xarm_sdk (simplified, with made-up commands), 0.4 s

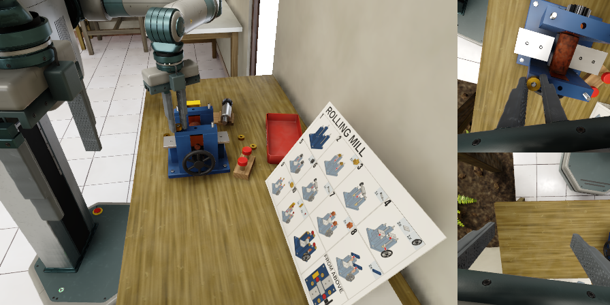R 368 -477 1139, 0 0 -100, 0 100 0, 128. L 443 -105 978, 0 0 -100, 84 55 0, 21. Base. Camera 593 -789 1424, -1 79 -62, 100 2 0
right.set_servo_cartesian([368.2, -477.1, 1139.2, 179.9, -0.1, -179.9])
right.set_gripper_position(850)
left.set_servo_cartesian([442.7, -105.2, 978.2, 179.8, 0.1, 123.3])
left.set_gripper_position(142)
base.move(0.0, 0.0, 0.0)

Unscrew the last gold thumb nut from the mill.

right.set_servo_cartesian([368.3, -477.1, 1138.7, 179.8, -0.1, -179.9])
left.set_servo_cartesian([443.2, -105.4, 979.3, 179.8, 0.1, 183.9])
left.set_gripper_position(109)
